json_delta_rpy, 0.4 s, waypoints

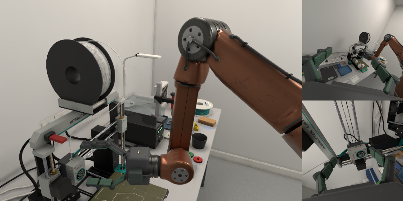R 452 -628 294, 91 -42 -5, -4 4 -100, 120. L 568 31 539, 9 -99 -7, -99 -10 4, 138. Camera 473 -116 706, -35 -85 -39, -93 37 4

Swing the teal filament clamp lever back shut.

{"right": {"position": {"x": 14.2, "y": -13.2, "z": -3.0}, "rotation": {"roll": 0.1, "pitch": 0.1, "yaw": 0.2}}, "left": {"position": {"x": 0.0, "y": 0.5, "z": 0.0}}}
